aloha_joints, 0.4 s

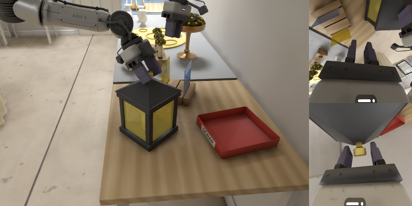R joints 68 -12 -95 64 44 -51 46, 543 252 1036, 45 42 -79, -69 72 0, 49. L joints 2 70 -9 127 -107 82 66, 380 372 1107, 18 -20 -96, 44 -86 26, 23. Torso joints 517. Base. Camera 1185 101 1376, -80 21 -56, 24 97 1
[0.040, 1.217, -0.150, 2.225, -1.866, 1.435, 1.151, 0.25, 1.188, -0.204, -1.661, 1.119, 0.765, -0.889, 0.809, 0.52, 0.517, 0.000, 0.000, 0.000]

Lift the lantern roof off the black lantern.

[0.040, 1.217, -0.150, 2.225, -1.866, 1.435, 1.151, 0.25, 1.188, -0.202, -1.661, 1.123, 0.764, -0.890, 0.810, 0.06, 0.517, 0.000, 0.000, 0.000]
